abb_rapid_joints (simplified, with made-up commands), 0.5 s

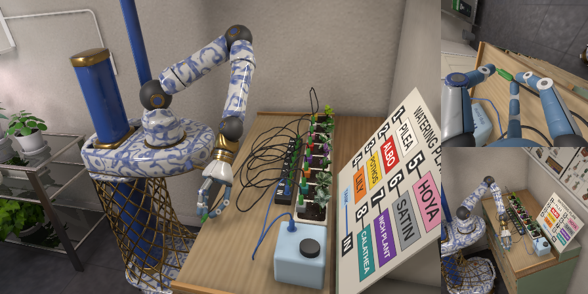R joints -33 62 -61 134 33 8 -119, 320 -293 59, -15 -71 -69, 15 67 -72, 28, tips 0 -45 147, 9 5 147, -9 5 147. Torso joints 582. Base. Camera 619 -920 661, -31 81 -50, 95 29 -11
MoveAbsJ [-32.6,61.6,-61.2,134.3,32.6,7.8,-119.4], v10, fine, tool0;
g_MoveTo 28.4;
Set_thumb [0.0,-44.8,146.7];
Set_index [9.4,5.4,147.0];
Set_middle [-9.4,5.4,146.8];
Set_torso [582.5];
Set_base [0.0,0.0,0.0];

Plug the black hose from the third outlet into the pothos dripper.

MoveAbsJ [-35.5,65.3,-62.3,134.2,33.5,8.4,-117.1], v30, fine, tool0;
g_MoveTo 27.5;
Set_thumb [0.0,-44.4,146.1];
Set_index [9.2,5.4,146.7];
Set_middle [-9.2,5.5,146.5];
Set_base [0.1,0.1,0.0];
